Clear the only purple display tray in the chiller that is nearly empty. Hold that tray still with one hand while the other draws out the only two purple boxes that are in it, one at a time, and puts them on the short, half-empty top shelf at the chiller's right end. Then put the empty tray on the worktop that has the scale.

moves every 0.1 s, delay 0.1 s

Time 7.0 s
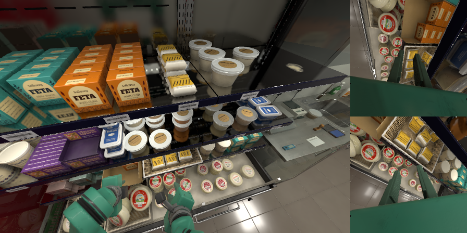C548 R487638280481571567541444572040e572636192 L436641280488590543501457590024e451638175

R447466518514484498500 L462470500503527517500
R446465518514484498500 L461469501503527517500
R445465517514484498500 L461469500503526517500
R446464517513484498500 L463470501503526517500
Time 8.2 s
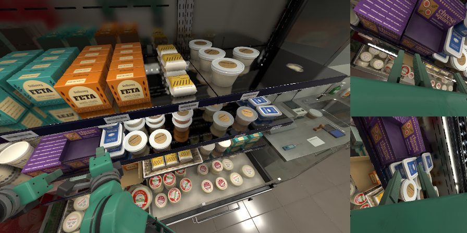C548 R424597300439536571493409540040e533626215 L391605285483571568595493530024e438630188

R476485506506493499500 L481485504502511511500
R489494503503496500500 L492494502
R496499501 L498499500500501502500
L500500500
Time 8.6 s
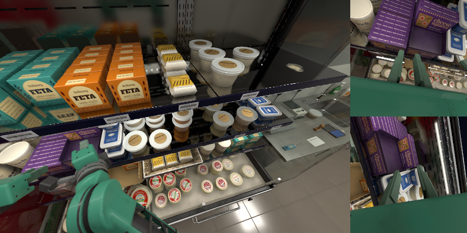C548 R419594301436533569491407536040e529624217 L387603286483569570597500524024e435629190

L500500500500500500500
hold
hold
R498501502 L499502504
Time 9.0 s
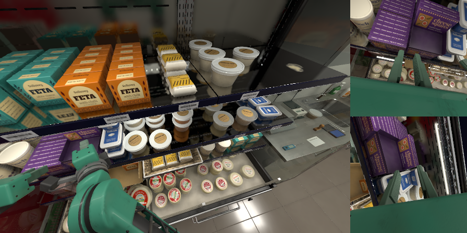C548 R419595301436533569491407536040e529624217 L387603286483569570597500524024e435629190

R496501504 L498505509
R491502509 L497510516
R487502512 L496515522
R484503514 L494518525
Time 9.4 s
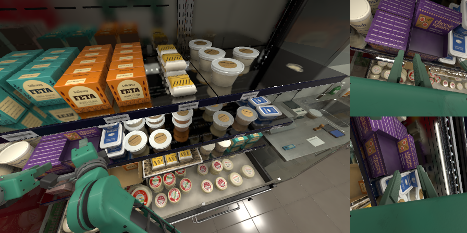C548 R416595304436533569491407536040e527622219 L386606291483570570597500524024e435629192

R484503514 L494517525
R484504514 L496516522
R484503515 L496514518
R484503515 L496513514
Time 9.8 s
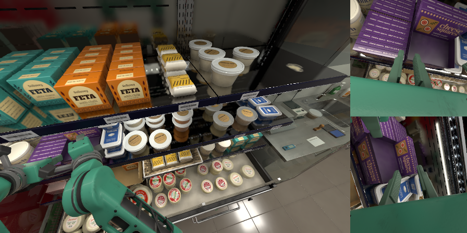C548 R410597310436533569491407536040e522618222 L384613300483570570597500524024e434629195

R484504514 L497511512
R484503513 L498510509
R485503512 L499506506
R489502510 L499503503
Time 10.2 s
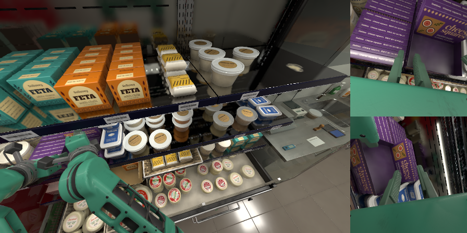C548 R403598316436533569491407536040e518614226 L383617304483570570597500524024e434629196

R493502507
hold
R499500501
hold
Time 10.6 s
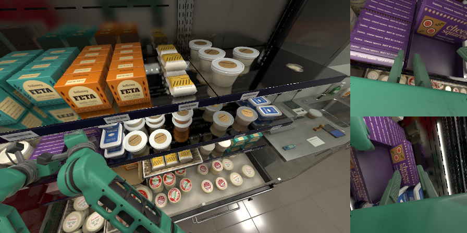C548 R401599317436533569491407536040e516613227 L383617304483569570597500524024e434629196

hold
R497501503 L500500500500500500476
R495503506
R492504509
R490505510
R489505512
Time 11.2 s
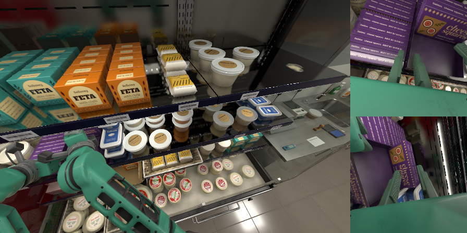C548 R399600320436533569491407536040e514610229 L383617304483569570597500524024e434629196

R489505512
R491506510
R493504507
R496507504
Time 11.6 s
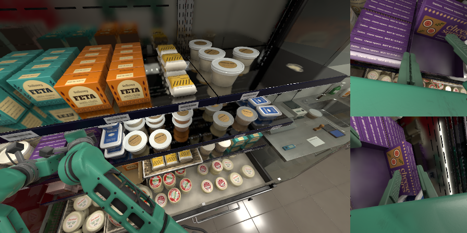C548 R395602325436533569491407536040e512606231 L383617304483569570597500524001e434629196

R499509500
R501508495
R502505490
R503502486
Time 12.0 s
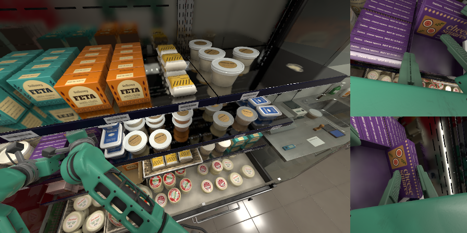C548 R395604324436533570492407536040e512608230 L383617304483569570597500524000e434629196

R504503482
R504501482
R504500484
R503499488
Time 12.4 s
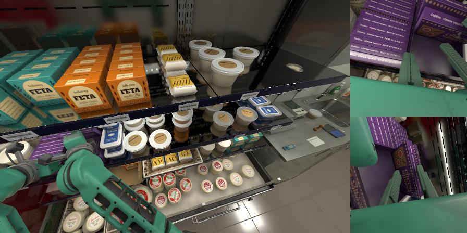C548 R396604317436533570491407536040e514612227 L383617304483569570597500524000e434629196

R501499494499500500500
R499504501496501498500
R498507506492501497491
R497511508488501496500
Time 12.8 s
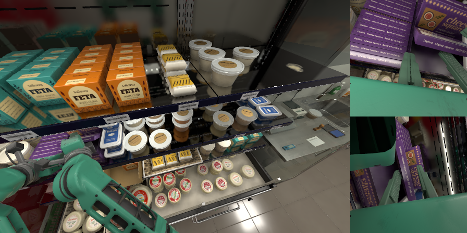C548 R396605316438538568490409541040e513610227 L383617304483569570597500524000e434629196

R497513509487502496500
R497511508488502496500
R498509506491501497500
R499505504495500498500
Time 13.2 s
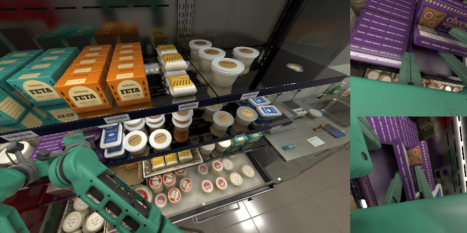C548 R395610319441552562487418555031e510603232 L383617304483569570597500524000e434629196

R500503501498500499500
hold
hold
hold
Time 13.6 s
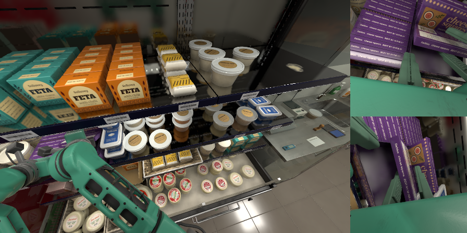C548 R395610320441553561486419557031e509602232 L383617304483569570597500524000e434629196

R500499500500500500485
hold
hold
hold
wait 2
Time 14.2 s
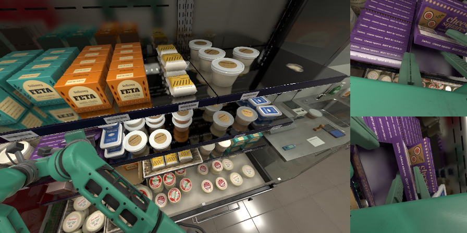C548 R395611319442553561486419557018e509602232 L383617304483569570597500524000e434629196

R500498500
R501496497502500501500
R502492493504500501500
R502489487507500502500
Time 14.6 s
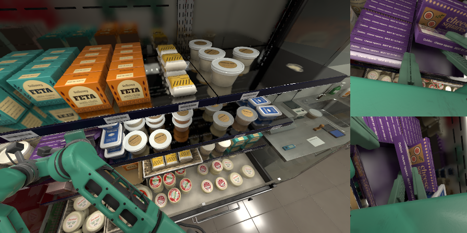C548 R396609319441552562486418556018e510604231 L383617304483569570597500524000e434629196

R503484485509500502500
R503484483509500502500
R506483485510500503500
R510481487512500503500
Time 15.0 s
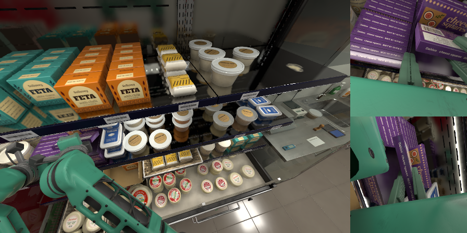C548 R397604313440543567488412546018e513610226 L383617304483569570597500524000e434629196

R516480492513500503500
R523478497514500504500
R530480499514500504500
R537484497512500503500
